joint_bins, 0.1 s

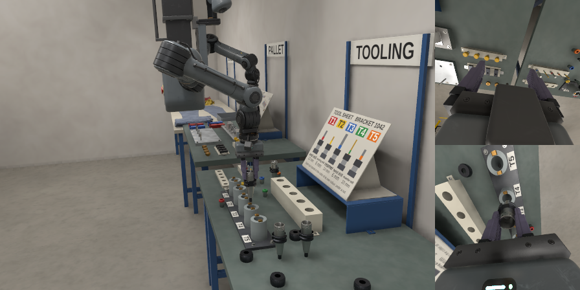R joints 55 116 -81 133 -63 -5 22, 190 -504 1026, 0 0 -100, -100 8 0, 31. L joints -41 129 32 117 -62 18 146, 428 345 1125, 0 0 -100, 0 -100 0, 94. Torso joints 529. Base. Camera -89 -1663 1446, 14 96 -25, 99 -16 -5

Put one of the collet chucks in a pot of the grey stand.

128 128 128 128 128 128 128 0 128 128 128 128 128 128 128 255 128 128 128 128
